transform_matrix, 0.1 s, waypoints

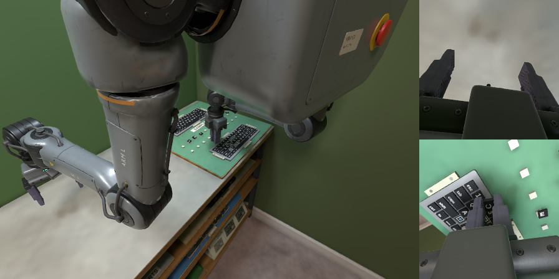R 379 -174 57, 0 0 -100, 100 -10 0, 15. L 433 408 104, 0 0 -100, 0 -100 0, 94. Base. Camera -187 342 606, 62 -53 -58, -65 -76 0
right matrix: 0.098 0.995 0.003 0.379 0.995 -0.098 0.000 -0.174 0.000 0.003 -1.000 0.057; gripper: 0.015
left matrix: 1.000 0.000 -0.001 0.433 0.000 -1.000 -0.001 0.408 -0.001 0.001 -1.000 0.104; gripper: 0.094
base: 0.000 0.000 0.000

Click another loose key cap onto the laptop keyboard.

right matrix: 0.408 0.913 0.003 0.331 0.913 -0.408 0.002 -0.234 0.003 0.002 -1.000 0.053; gripper: 0.008
left matrix: 1.000 0.000 0.000 0.433 0.000 -1.000 0.000 0.409 0.000 0.000 -1.000 0.104
base: 0.000 0.000 0.001
